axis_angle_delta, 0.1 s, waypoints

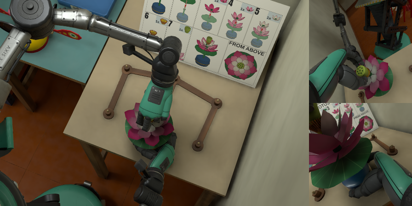R 442 246 28, -28 80 -53, 94 33 0, 84, tips 16 -4 124, 24 96 126, 7 95 126, -10 43 56, -22 42 51. L 439 256 208, 0 1 -100, 51 86 1, 32, tips 15 -24 124, 25 -71 125, 6 -71 126, -11 -43 56, -22 -42 51. Base. Camera 378 -141 1343, 7 35 -93, 99 -17 1

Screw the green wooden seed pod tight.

right position: -0.1 -0.1 -0.2; rotation: -0.57 -0.65 0.50 0.4; gripper: 7.0; thumb: -0.3 2.3 0.1; index: -0.2 -1.2 0.1; middle: 0.0 -1.1 0.0; ring: 0.0 -0.1 0.0; little: 0.1 0.0 0.0
left position: 0.0 0.0 0.0; rotation: -0.02 0.00 1.00 30.5; gripper: 3.3; thumb: 0.0 0.1 0.0; index: 0.0 0.1 0.0; middle: 0.0 0.0 0.0; ring: 0.0 0.1 0.3; little: 0.0 0.2 0.3
base: 0.1 0.0 0.0
